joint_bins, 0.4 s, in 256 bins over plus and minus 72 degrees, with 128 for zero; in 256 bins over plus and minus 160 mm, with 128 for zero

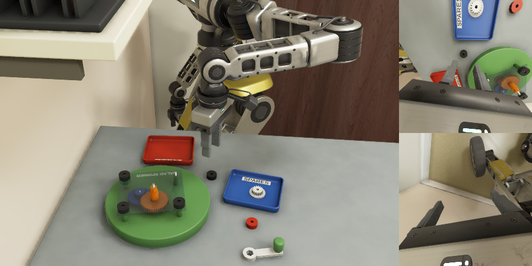R joints -41 9 -2 80 9 -40 0, 42 -272 459, 0 0 -100, 0 100 0, 110. L joints 63 106 -66 121 -85 85 -39, 278 454 941, 0 0 -100, 82 57 0, 38. Torso joints 385. Base. Camera 660 1136 1532, -37 -73 -58, -89 45 0

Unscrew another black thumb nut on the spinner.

128 128 128 128 128 128 128 255 135 111 133 101 124 143 46 88 128 128 128 128
